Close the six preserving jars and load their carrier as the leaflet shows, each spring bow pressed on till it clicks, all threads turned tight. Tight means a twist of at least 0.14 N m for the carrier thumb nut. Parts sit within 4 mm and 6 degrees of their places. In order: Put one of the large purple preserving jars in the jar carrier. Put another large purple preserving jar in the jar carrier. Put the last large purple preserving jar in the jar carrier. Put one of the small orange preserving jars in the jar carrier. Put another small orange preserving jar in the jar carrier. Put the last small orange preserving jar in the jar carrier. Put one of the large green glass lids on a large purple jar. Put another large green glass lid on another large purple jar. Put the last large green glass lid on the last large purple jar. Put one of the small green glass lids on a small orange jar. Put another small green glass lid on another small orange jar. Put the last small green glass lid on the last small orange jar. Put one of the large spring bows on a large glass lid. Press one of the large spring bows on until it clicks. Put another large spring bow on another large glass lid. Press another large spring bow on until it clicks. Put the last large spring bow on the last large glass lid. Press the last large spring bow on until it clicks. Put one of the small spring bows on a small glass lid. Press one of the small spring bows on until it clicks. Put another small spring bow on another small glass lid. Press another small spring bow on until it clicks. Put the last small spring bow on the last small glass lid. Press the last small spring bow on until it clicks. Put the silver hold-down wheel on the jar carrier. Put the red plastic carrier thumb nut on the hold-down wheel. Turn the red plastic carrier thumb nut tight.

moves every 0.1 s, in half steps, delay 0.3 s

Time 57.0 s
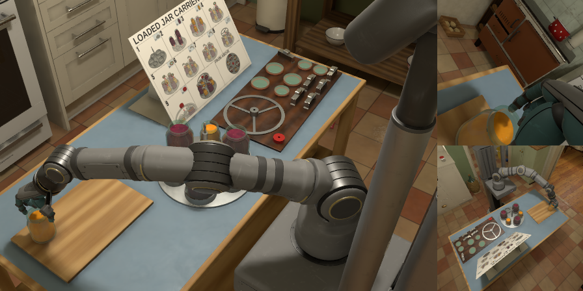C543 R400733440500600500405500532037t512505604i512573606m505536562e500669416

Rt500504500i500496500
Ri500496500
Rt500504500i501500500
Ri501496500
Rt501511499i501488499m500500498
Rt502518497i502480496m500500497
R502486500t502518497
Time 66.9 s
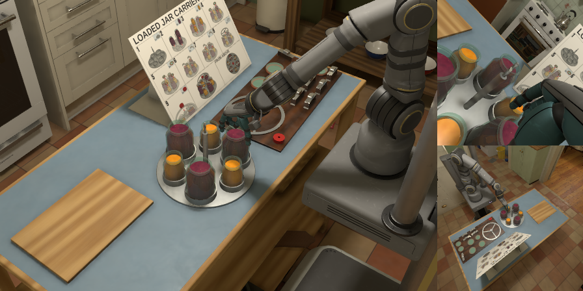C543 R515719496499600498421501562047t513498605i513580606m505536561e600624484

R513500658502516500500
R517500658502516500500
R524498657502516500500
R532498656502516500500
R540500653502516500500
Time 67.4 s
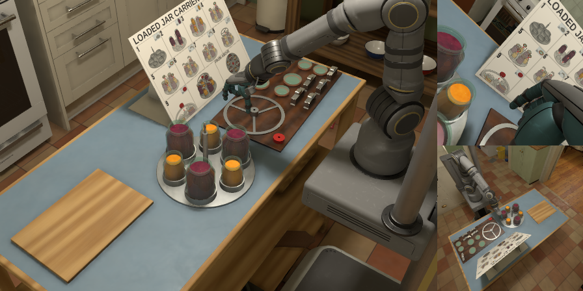C543 R517718526500600498428501570047t513498605i513580606m505536562e596625485

R551502651502516500500
R557510646502516500500
R562522641502516500500
R562548630502514500500
R560574616502514500500
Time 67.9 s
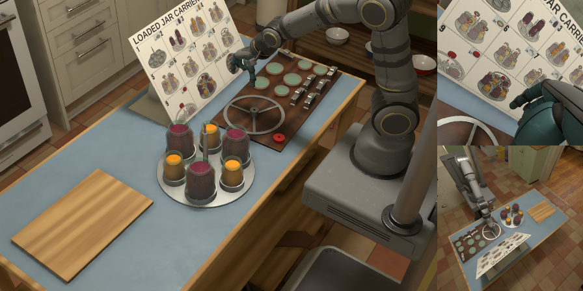C543 R523718556500600499436501577047t513498605i513580606m505536562e588627492

R551598596500512500500
R541610577500510500500
R528602557500508500500
R518582541
R510552526
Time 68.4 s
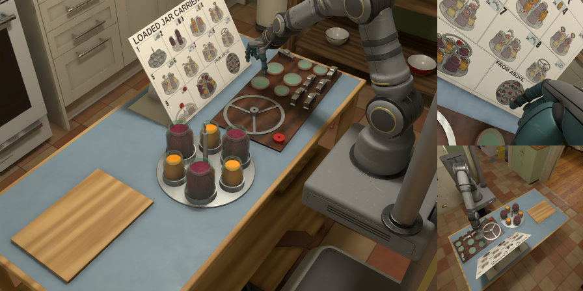C543 R534727580500600500444500583047t513498605i513580606m505536562e584633508

hold
hold
hold
hold
R502512498502502500500
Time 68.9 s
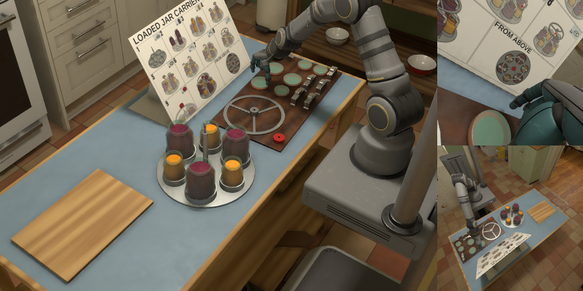C543 R538742589500600499447501585047t513498605i513580606m505536562e583641520

R502524498
R502532498
R502530498
R500520500
hold
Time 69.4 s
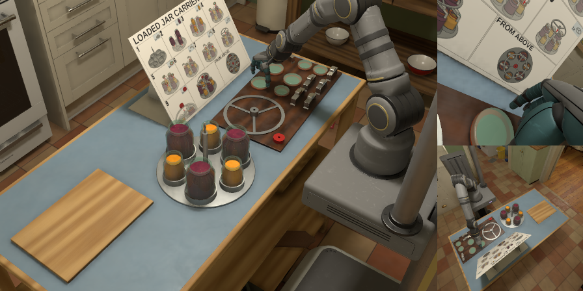C543 R538745589500600500448500585047t513498605i513580606m505536562e583641521

R500504500
hold
hold
hold
hold
R500500500
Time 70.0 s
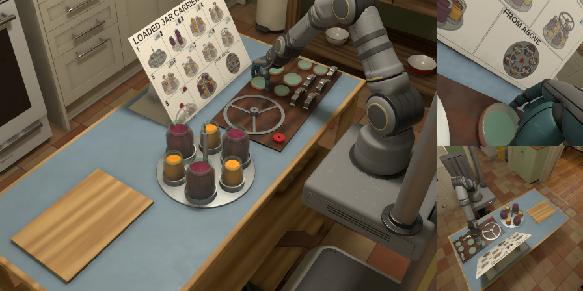C543 R538748589500600500448500585047t513498605i513580606m505536562e583643523

R498500500
hold
hold
R500500500
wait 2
Rt500504500i500496500
hold
Rt500504500
Rt500503500i500497500
Rt500503500i500497500
Rt500503500
Rt500503500i500497500
Rt500499500i500501500
Rt500503500i500496500
Rt500508500i500492500m500500497
Rt500510500i500490500
hold
R500490500t500511500i501489500m500500497
R500476500
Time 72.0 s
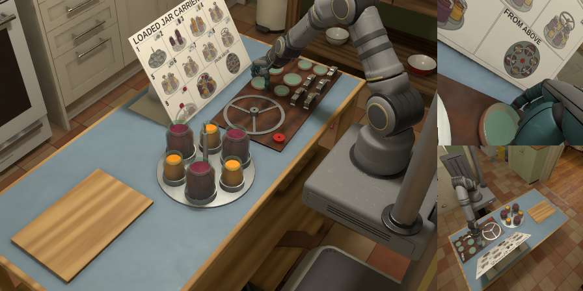C543 R538748588500600500448500585038t513505605i513574606m505536562e582643523

R497450492m500500497
R493424479500496500500m500500497
R490400460500490500500
R485382447500484500500
R484378433500478500500m500501498
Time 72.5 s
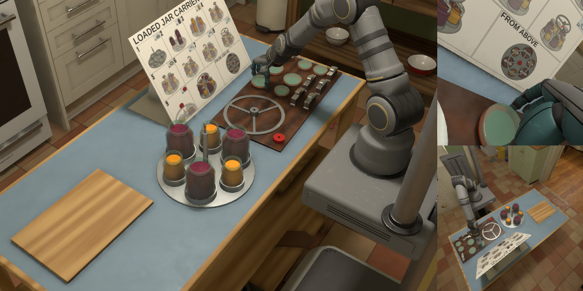C543 R538746588500600501448499585036t513505605i513572606m505536557e583642521

R478384416498472500500
R474402399498468500500
R469426382498466500500
R465452369500470500500
R462474361500476500500
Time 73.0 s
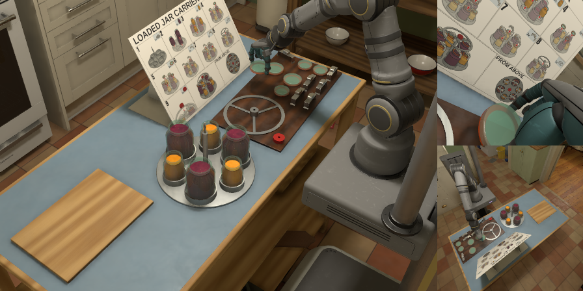C543 R535724578500600501439499579037t513505605i513572606m505537553e588631506

R462488357
R463496355
R461500355498502500500
R461500355498508500500
R460500357500514500500
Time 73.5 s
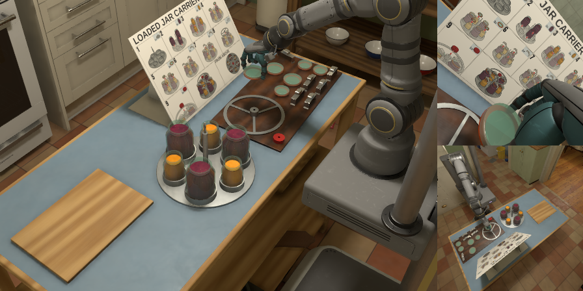C543 R529714553499600501426499567037t513505605i513572606m505538553e597625491

R460498359500516500500
R461502363500514500500t501511499
R463506367500510502500
R470520388
R479536422
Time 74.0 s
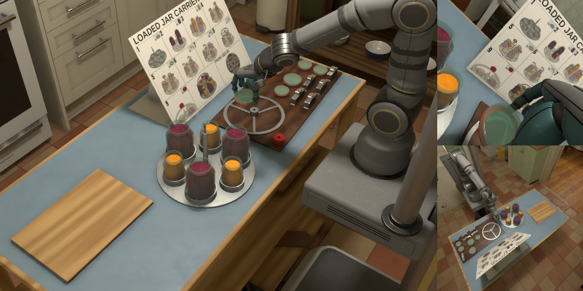C543 R522715524500600501429500570037t513505605i513572606m505538553e602624483

R488538458
R494530483
R497514495498500500500
hold
R500500502
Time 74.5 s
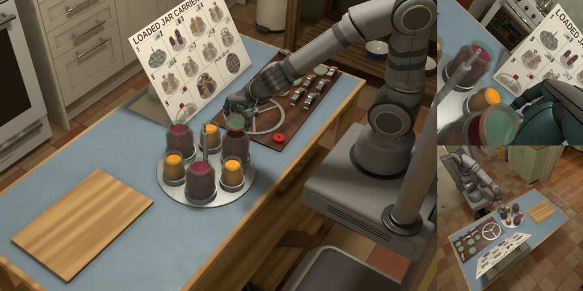C543 R516719504500600501432499573037t513506604i513573606m505538553e598624483

hold
hold
hold
hold
R499500504
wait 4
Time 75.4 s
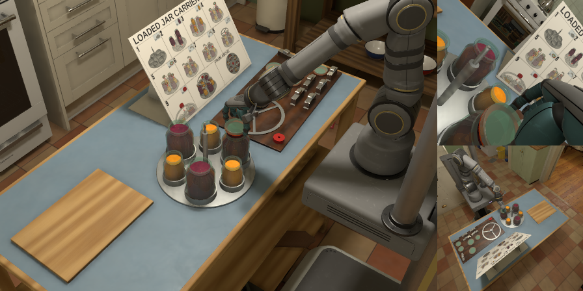C543 R516721503500600500432500573037t513506604i513573606m505538553e597624483

R502502502502500500500
R502508502504500501500
R502516502
R500522502
R500518502
hold
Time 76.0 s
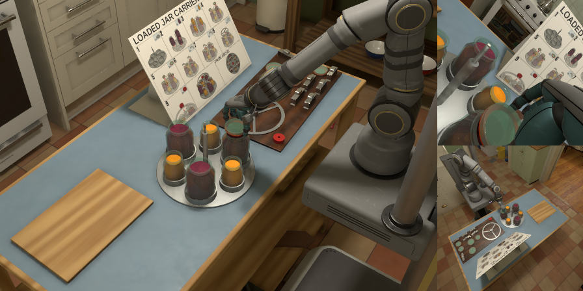C543 R516721504500600501432499573037t513506604i513573606m505538553e596624484

hold
hold
Rt502511500i500490499
hold
Rt501505500i500495500
R500498502t499500500i500500501
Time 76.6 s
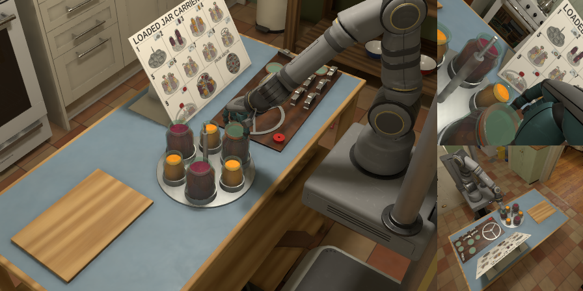C543 R516724504500600502432498573037t513506604i513573606m505538553e594625485

Rt499499500i501501501
Rt499498500i500501500
R501486506t499498500i500502500
R504464511t499497500i500503500
R513448534500496500500t500494500i500506500m500499503
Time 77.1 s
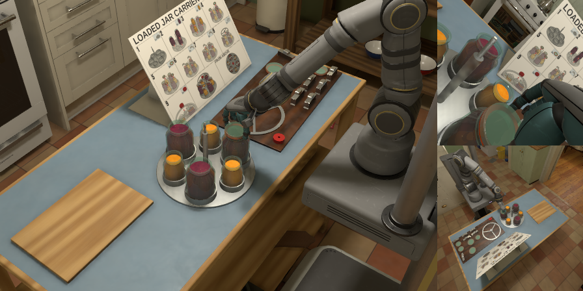C543 R516724504500600502432498573039t513504604i513574606m505538553e594625485

R524448570500492500500m500500505
R535452604498486500500m500500505
R542456625498484500500t500499500m500500505
R545452634500482500500m500500504
R547450636502482500500m500500503
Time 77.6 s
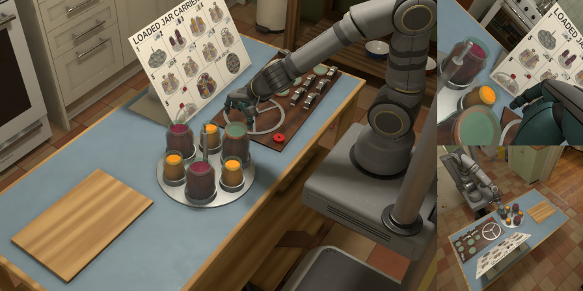C543 R518717510500600502430498571048t513498604i512581606m505537557e600624482

R547448634502480500500m500500502
R547450634500480500500
R549454636500480500500
R548462638500480500500
R550474641502480500500
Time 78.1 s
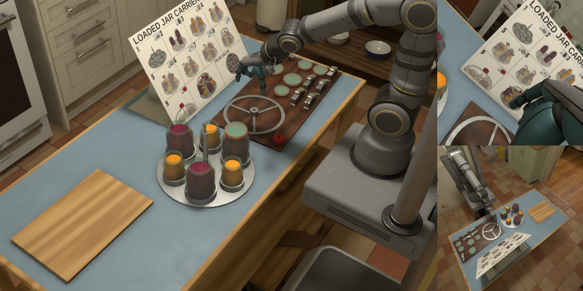C543 R527708535500600501422499563049t513497604i512581606m505537562e606624483

R548486642502480500500
R548502642502480500500
R548514642502480500500e404530573
R546530638502480500500
R545546634502480500500
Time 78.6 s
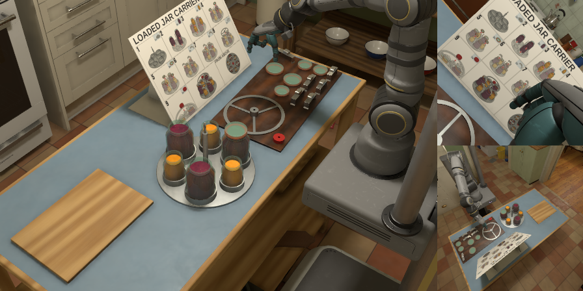C543 R536702562500600500415500552049t513497604i512581606m505537562e601624489

R542564625502482500500
R540584615500484500500
R536600602500486500500
R532614588500488500500
R527622575
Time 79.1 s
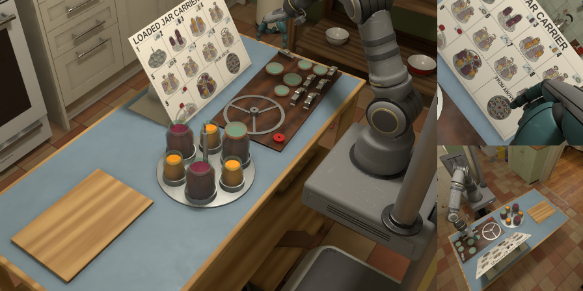C543 R545710588500600500409500541049t513497604i512581606m505537562e584632506

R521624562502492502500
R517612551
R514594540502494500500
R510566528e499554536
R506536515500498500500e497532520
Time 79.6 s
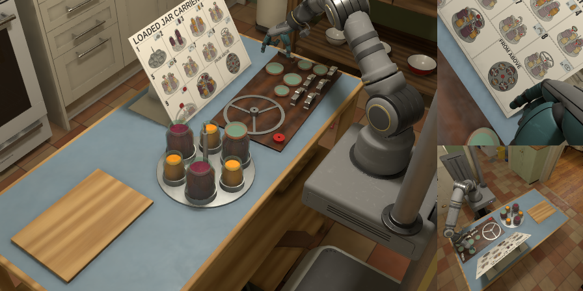C543 R550732604500600500406500534049t513497604i512581606m505537562e580649527

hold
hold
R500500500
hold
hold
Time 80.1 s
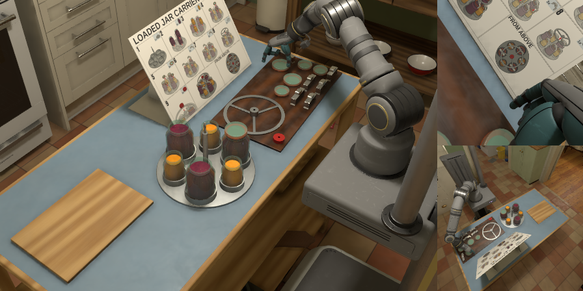C543 R552742609500600500405500532049t513497604i512581606m505537562e580659534

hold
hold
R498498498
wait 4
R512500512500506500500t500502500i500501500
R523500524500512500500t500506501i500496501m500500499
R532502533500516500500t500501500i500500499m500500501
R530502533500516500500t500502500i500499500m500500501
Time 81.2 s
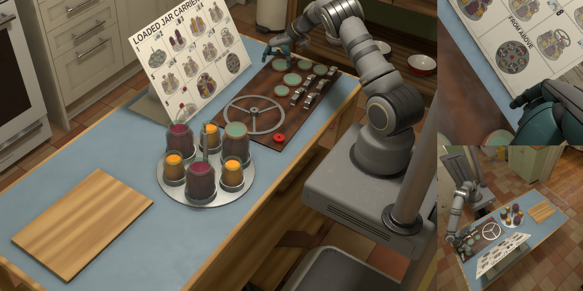C543 R552742608500600500405500532049t513497604i512581606m505537562e580658534

R521502523t500505500i500497500m500500499
Rt500499500i500501500m500499500
Rt500497500m500499500
Ri500502499m500500501
hold
